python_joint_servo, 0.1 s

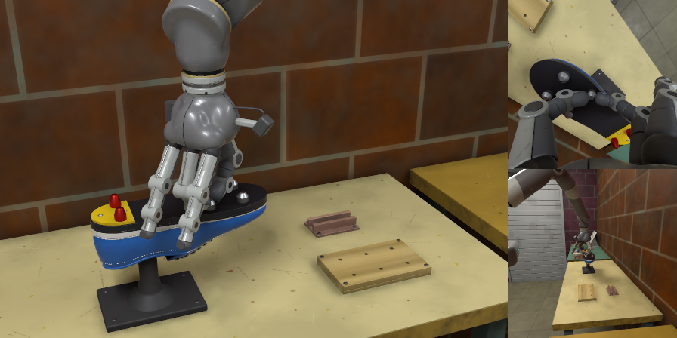R joints -3 45 30 93 -43 58 -83, 602 245 177, 0 0 -100, -36 93 0, 9, tips 0 -18 158, 30 112 168, 0 14 160, -30 112 167. Torso joints 827. Base. Camera -113 767 626, 70 -59 -41, -65 -76 -1
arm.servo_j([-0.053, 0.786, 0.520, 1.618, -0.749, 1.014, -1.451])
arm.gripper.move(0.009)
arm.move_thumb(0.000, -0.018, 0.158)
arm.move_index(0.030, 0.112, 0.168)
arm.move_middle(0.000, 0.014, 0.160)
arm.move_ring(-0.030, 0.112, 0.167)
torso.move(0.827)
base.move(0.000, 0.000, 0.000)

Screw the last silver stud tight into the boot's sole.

arm.servo_j([-0.078, 0.776, 0.481, 1.617, -0.706, 1.004, -1.265])
arm.gripper.move(0.000)
arm.move_thumb(0.000, -0.011, 0.154)
arm.move_index(0.030, 0.105, 0.172)
arm.move_middle(0.000, 0.003, 0.154)
arm.move_ring(-0.030, 0.104, 0.172)
